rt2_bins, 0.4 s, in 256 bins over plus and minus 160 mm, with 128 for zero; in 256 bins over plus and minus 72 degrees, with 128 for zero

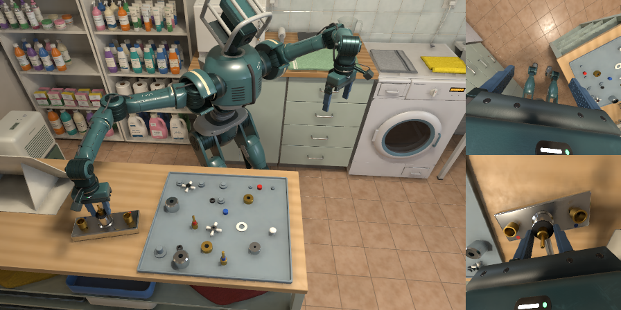R 169 -741 955, 0 1 -100, -55 -84 0, 40. L 494 87 1191, 0 0 -100, 0 -100 0, 110. Base. Camera 995 -834 1837, -56 48 -68, 66 75 -2

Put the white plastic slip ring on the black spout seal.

0 128 128 132 128 128 128 130 128 128 128 128 128 128 0 128 128 128
